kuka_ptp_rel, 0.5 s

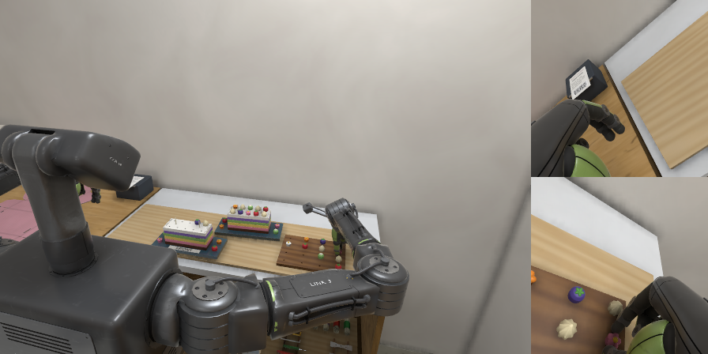R joints 83 62 -86 83 62 -58 45, 591 -421 888, 0 0 -100, 96 -28 0, 7, tips 15 30 124, 16 60 126, 7 44 70, -10 41 62, -22 40 57. L joints 67 84 -48 115 78 -76 29, 444 392 1012, 0 0 -100, -100 1 0, 69, tips 15 -5 124, 23 -89 125, 6 -88 125, -10 -40 66, -22 -39 60. Torso joints 363. Base. Camera -303 -392 1536, 88 22 -42, 24 -97 1

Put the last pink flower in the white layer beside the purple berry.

R: PTP_REL {A1 2.42, A2 0.03, A3 1.48, A4 1.38, A5 0.95, A6 -3.96, A7 -0.52}
R: GRIP(0.0)
L: GRIP(68.9)
